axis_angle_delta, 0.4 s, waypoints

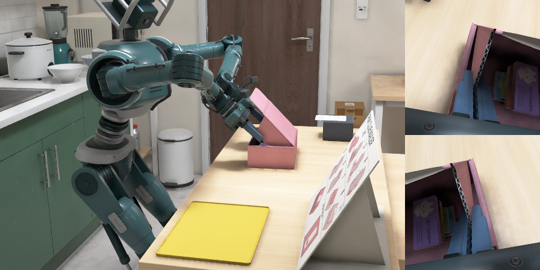R 485 -91 102, 74 1 -67, -4 -100 -5, 2. L 481 107 101, 74 2 -67, 6 -100 4, 2. Base. Camera 700 -1853 609, -22 94 -27, 98 22 -2

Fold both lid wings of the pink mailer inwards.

right position: 0.1 0.1 -0.3; rotation: -0.08 0.90 0.42 1.2; gripper: 0.0
left position: 0.1 -0.1 -0.5; rotation: 0.28 0.87 -0.41 1.2; gripper: 2.4
base: 0.0 0.0 0.0
